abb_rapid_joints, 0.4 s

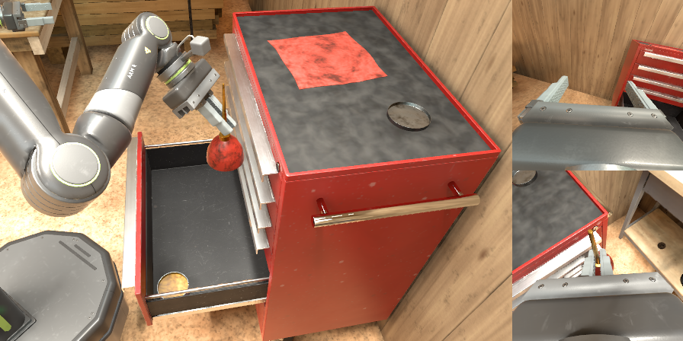R joints -11 52 125 6 -106 -91, 349 -546 655, 17 -68 -71, -97 -24 0, 8. L joints -3 24 80 -56 38 -100, 539 298 557, 84 -53 -7, -53 -85 7, 110. Torso joints 837. Camera -112 -901 1150, 58 36 -73, 56 -83 4
T_ROB_R: MoveAbsJ [-10.7,51.9,125.4,6.4,-106.0,-90.6], vmax, fine, tool0;
T_ROB_R: g_MoveTo 8.4;
T_ROB_L: MoveAbsJ [-2.7,24.0,79.8,-56.4,37.5,-100.2], vmax, fine, tool0;
T_ROB_L: g_MoveTo 110.0;
Set_torso [836.9];

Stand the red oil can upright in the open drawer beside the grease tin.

T_ROB_R: MoveAbsJ [-13.5,34.3,114.8,-11.2,-96.3,-94.3], vmax, fine, tool0;
T_ROB_R: g_MoveTo 0.1;
T_ROB_L: MoveAbsJ [-2.6,24.0,79.7,-56.4,37.5,-100.2], vmax, fine, tool0;
